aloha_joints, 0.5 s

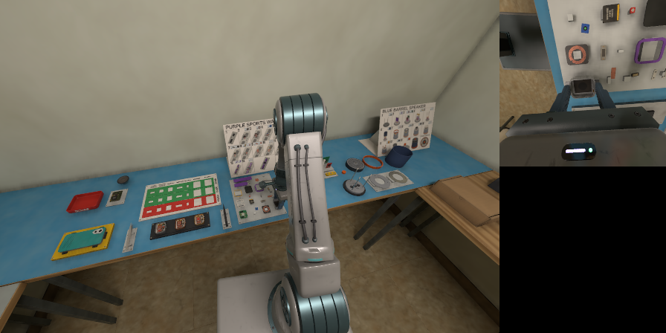R joints -1 39 -10 120 19 22 58, 485 -61 46, 1 0 -100, 99 12 1, 48. Torso joints 581. Base. Camera 5 140 771, 71 -9 -70, -13 -99 0
[-0.009, 0.675, -0.183, 2.102, 0.323, 0.382, 1.014, 0.44, 0.581, 0.000, 0.000, 0.000]

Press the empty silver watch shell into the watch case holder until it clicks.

[0.045, 0.729, -0.194, 1.973, 0.307, 0.459, 0.983, 0.37, 0.581, 0.000, 0.000, 0.000]
